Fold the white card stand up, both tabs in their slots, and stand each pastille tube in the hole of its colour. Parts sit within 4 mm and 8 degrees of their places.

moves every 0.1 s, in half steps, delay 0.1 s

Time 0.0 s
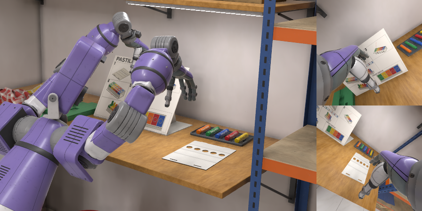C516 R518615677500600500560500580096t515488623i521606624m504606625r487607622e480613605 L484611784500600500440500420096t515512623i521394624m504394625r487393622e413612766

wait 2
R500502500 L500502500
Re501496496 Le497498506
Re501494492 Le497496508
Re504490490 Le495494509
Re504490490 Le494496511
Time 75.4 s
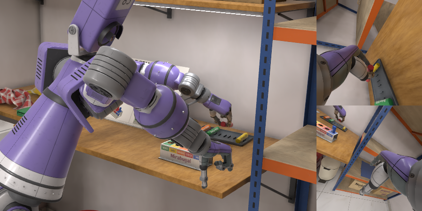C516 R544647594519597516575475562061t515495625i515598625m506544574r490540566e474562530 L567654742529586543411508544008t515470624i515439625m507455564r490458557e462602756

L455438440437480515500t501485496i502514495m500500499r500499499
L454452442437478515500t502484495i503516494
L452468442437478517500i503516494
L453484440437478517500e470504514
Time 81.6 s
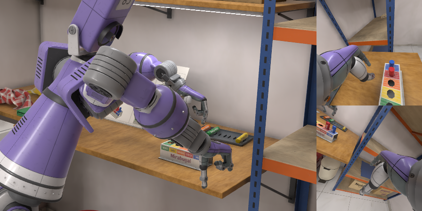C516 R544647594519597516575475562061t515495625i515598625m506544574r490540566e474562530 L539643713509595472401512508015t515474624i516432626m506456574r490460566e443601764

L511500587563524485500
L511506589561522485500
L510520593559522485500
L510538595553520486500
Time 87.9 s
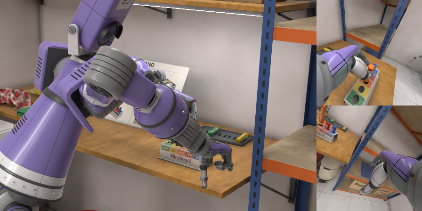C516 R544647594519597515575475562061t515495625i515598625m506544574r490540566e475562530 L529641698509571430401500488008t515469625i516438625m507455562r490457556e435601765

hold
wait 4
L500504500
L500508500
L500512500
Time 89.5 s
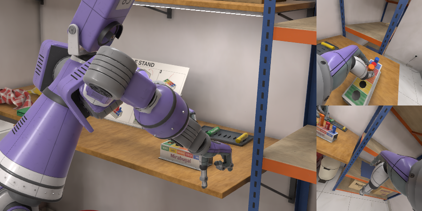C516 R544647594519597515575475562061t515495625i515598625m506544574r490540566e474562530 L529653698508570429401499488008t515469625i516438625m507455562r490457556e436606765

L500520500
L500510500
hold
hold
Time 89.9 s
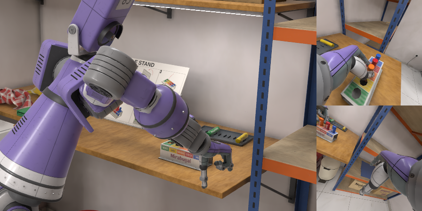C516 R544647594519597515575475562061t515495625i515598625m506544574r490540566e474562530 L529657698508571430401499488008t515469625i516438625m507455562r490457556e436607764

hold
Lt501495499i501505499
Lt501500500i500501500
Lt500501500i500499500
Lt500502500i500499500
Lt500502500i500498500
Lt500502500i500497500
Lt500503500i500496500m500501504r500501504
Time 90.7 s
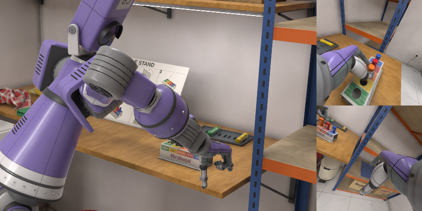C516 R544647594519597516575475562061t515495625i515598625m506544574r490540566e474562530 L529657698508571430401499488012t515472625i516436626m507455562r490457556e437607764

Li499497500m500502507r500503506
Lm500501508r500502508
Lm500500503
Lm500500502r500500504
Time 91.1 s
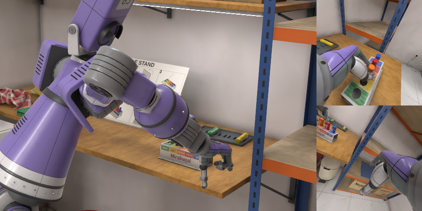C516 R544647594519597516575475562061t515495625i515598625m506544574r490540566e474562530 L529657698508571430401499488015t515474625i515432626m507457570r490460563e437607764

Lm500500502
hold
Lm500500502r500500501
L500496500m500500502
L500486500m499500502
L500472502502500498500
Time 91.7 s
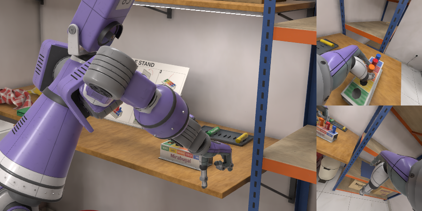C516 R544647594519597515575475562061t515495625i515598625m506544574r490540566e474562530 L529657698508571430401499488015t515475625i515432626m507457573r490460566e437607764

L502458502504502499500
L513450510512504498500
L526450518523508495500
L540460528535512493500
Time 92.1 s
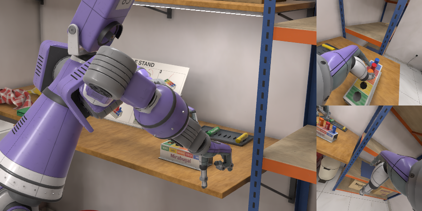C516 R544647594519597515575475562061t515495625i515598625m506544574r490540566e474562530 L530649699508573432401501489015t515475625i515432626m506457574r490460566e436604765

L551474538548516489500
L560482544556518488500e554466488
L564488546561520487500e557464485
L565490549563520485500e558468481
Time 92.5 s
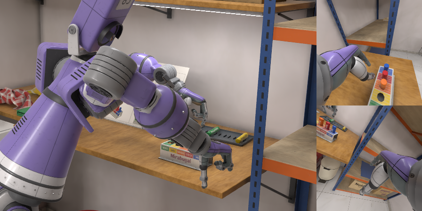C516 R544647594519597515575475562061t515495625i515598625m506544574r490540566e474562530 L539644707507590457400509501015t515475625i515432626m506457574r490460566e445598763

L563494548565520486500e552474480
L563498548563520487500e550478477
L565502549563520487500e553482474
L565516551561518487500e546492475
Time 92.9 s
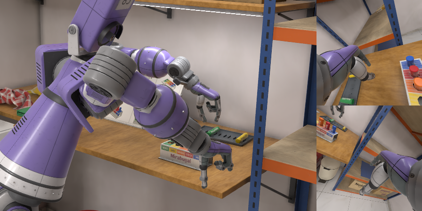C516 R544647594519597515575475562061t515495625i515598625m506544574r490540566e474562530 L553643719513599499403513521015t515475625i515432626m506457574r490460566e457592759

L569536553557518487500e547508473
L570554557553518486500e547522471
L574572560550516488500
L570578557546514489500
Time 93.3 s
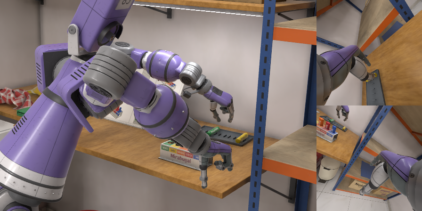C516 R544647594519597515575475562061t515495625i515598625m506544574r490540566e474561530 L568648732524590536408509539015t515475625i515432626m506457574r490460566e467593753

L563574552542514490500
L548560540531512493500
L530542527521508495500
L516526515513504496500
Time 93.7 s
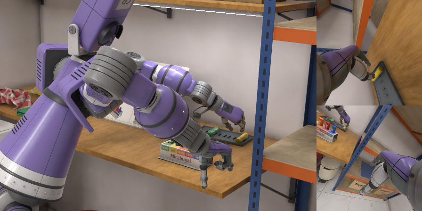C516 R544647594519597515575476562061t515495625i515598625m506544574r490540566e475562530 L581662743533575558413501549015t515475625i515432626m506457574r490460566e476602746

L507512507
hold
hold
hold
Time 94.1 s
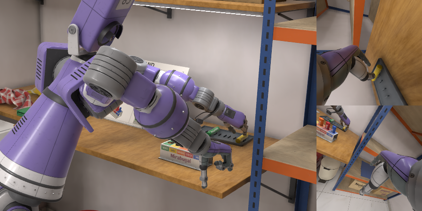C516 R544647594519597515575475562061t515495625i515598625m506544574r490540566e474562530 L583665746535571561414500550015t515475625i515432626m506457574r490460566e477604744

hold
L502508502
L501518504
L503528505
L505530505
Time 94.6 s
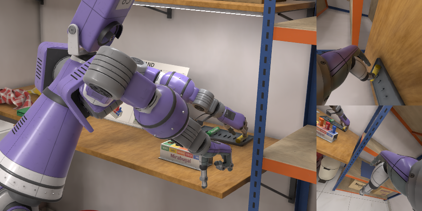C516 R544647594519597516575475562061t515495625i515598625m506544574r490540566e475562530 L583667746535571561414500550015t515475625i515432626m506457574r490460566e478605743

L503530505
L503524505
L501514504
L500506502
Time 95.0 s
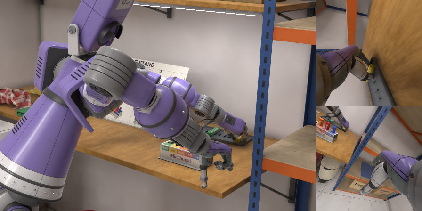C516 R544647594519597516575475562061t515495625i515598625m506544574r490540566e475562530 L584672747536571561414500550015t515475625i515433626m506457574r490460566e479609741

hold
hold
Lt500493500i500506500
hold
Li500506500
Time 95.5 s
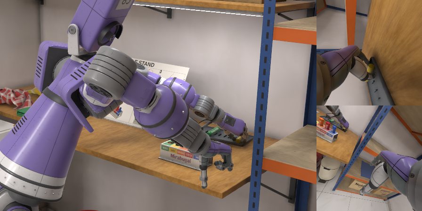C516 R544647594519597515575475562061t515495625i515598625m506544574r490540566e475562530 L584673747535571561414500550013t515473625i515433626m506457574r490460566e479610741

Lt500494498i501506498r500500499
Lt501489496i502511496m500500497r500500497
hold
Lt501488497i502511497m501500497r500500497
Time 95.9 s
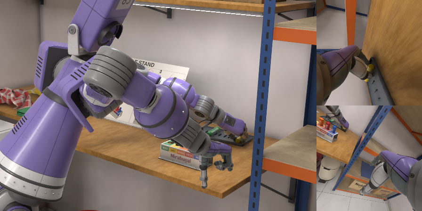C516 R544647594519597516575475562061t515495625i515598625m506544574r490540566e475562530 L584673747535571561414500550007t515469624i516438625m506457573r490460565e479610741

Lt501484495i502515495m501500497r500500497
L500496498t501483495i502516495m500500497r500500497
L499490496i502517494m500500497r500500497
L493476491498500500500m500500497r500499497e496480512
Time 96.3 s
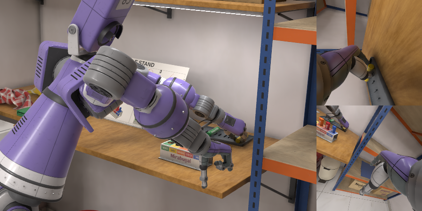C516 R544647594519597515575475562061t515495625i515598625m506544574r490540566e475562530 L584673747535571561414500550006t515468624i516438625m507457569r490460561e479610741

L488462488496498501500t501485495i502515495m500500497e489468519
L475446480488496502500e479458529
L462432472475492504500m500500497r500499498
L448420470460488508500t501486496i502514496m500499498
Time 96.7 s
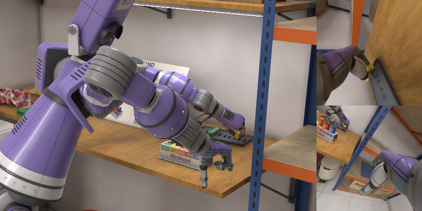C516 R544647594519597516575475562061t515495625i515598625m506544574r490540566e474562530 L581666744534573559413501549006t515468624i515438625m507456566r490459558e476604745

L434414466450484512500m500499498
L427416464441482513500m500499499r500499499
L423420464437480515500t501487496i502513495
L422436466437480515500t501488497i502512496e436476537
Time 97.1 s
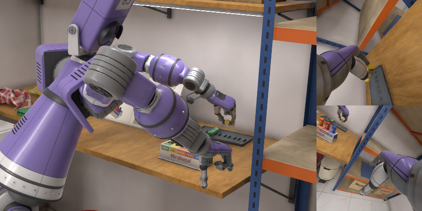C516 R544647594519597516575475562061t515495625i515598625m506544574r490540566e474562530 L568649736524591535408510538007t515468624i515438626m507455563r490458556e466594754

L421450463437480515500t502489497e432484534
L421468463437480515500t502487496i502513496e433498530
L422482466435480514500
L422494466435480514500t501486496
